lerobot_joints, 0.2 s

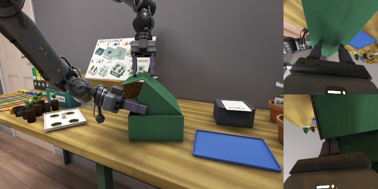R joints -26 -3 -38 66 72 15 33, 255 -199 113, 81 -50 -30, 53 85 0, 7. L joints 69 6 -113 88 -44 -3 47, 310 -105 217, -22 -37 -90, 86 -51 0, 53. Torso joints 741. Base. Camera 2 -665 294, 46 86 -24, 88 -48 -2
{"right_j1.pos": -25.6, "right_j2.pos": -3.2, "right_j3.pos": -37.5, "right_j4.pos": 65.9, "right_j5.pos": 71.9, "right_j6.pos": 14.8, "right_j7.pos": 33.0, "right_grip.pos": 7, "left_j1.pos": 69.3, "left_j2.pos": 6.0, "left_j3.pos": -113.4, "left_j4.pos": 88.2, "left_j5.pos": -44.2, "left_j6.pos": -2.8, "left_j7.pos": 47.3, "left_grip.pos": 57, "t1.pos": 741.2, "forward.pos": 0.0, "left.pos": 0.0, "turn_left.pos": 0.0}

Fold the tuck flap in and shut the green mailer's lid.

{"right_j1.pos": -26.3, "right_j2.pos": -2.3, "right_j3.pos": -38.1, "right_j4.pos": 67.9, "right_j5.pos": 71.0, "right_j6.pos": 13.5, "right_j7.pos": 32.5, "right_grip.pos": 21, "left_j1.pos": 68.7, "left_j2.pos": 6.6, "left_j3.pos": -113.7, "left_j4.pos": 88.8, "left_j5.pos": -42.4, "left_j6.pos": -4.9, "left_j7.pos": 46.6, "left_grip.pos": 60, "t1.pos": 741.4, "forward.pos": -0.1, "left.pos": 0.2, "turn_left.pos": 0.0}
